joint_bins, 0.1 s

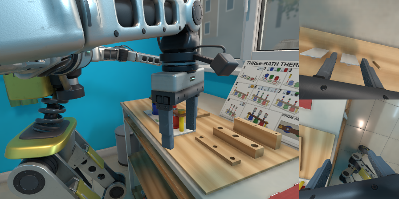R joints 116 88 -108 127 -85 96 -90, 314 -355 172, 0 0 -100, -77 -63 0, 80. L joints 87 53 -101 65 -90 68 -158, 556 420 55, 17 3 -99, 17 -99 0, 52. Torso joints 368. Base. Camera 203 -647 325, 17 95 -26, 98 -19 -5

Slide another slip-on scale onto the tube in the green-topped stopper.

128 128 128 128 128 128 128 185 128 128 128 128 128 128 128 70 128 128 128 128
